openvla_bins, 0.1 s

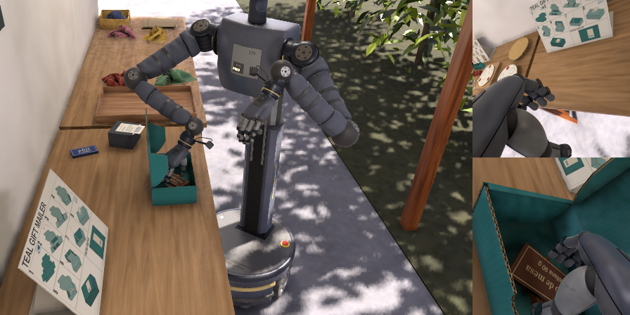R -245 83 1775, -15 81 56, -61 37 -70, 71, tips 15 4 125, 21 89 125, 4 89 126, -13 90 121, -28 91 108. L 48 -73 1439, -5 85 53, 71 -34 62, 68, tips 15 -5 125, 21 -88 126, 4 -88 126, -13 -89 122, -27 -90 108. Base. Camera 1062, 5 -85 -53

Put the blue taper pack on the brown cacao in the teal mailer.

129 116 120 128 129 128 188 128 128 128 128 128 128 128 128 128 128 128 128 128 128 128 128 128 128 128 128 128 181 128 128 128 128 128 128 128 128 128 128 128 128 128 128 128 128 128 128
